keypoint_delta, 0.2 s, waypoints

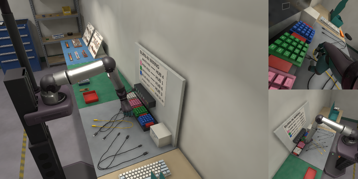R -49 1000 1174, 12 99 3, 35 -2 -94, 12, tips 17 28 106, 18 66 108, 6 44 74, -10 41 63, -22 40 57. Base. Camera 1838, -1 54 84, 100 2 0

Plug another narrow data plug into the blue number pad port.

R500496500500500496497500505t500500500i500499500m500500500r500500502l501500502 B500500500
